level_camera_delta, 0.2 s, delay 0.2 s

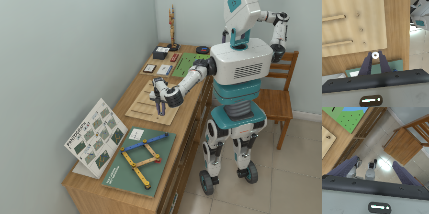R 452 1013 1788, 0 100 0, 97 0 24, 128. L -92 1238 1350, 0 100 0, 93 0 -37, 23. Base. Camera 1344, -5 66 75, 100 8 0

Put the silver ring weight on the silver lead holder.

R500500500 L500500499500499500495 B500500622
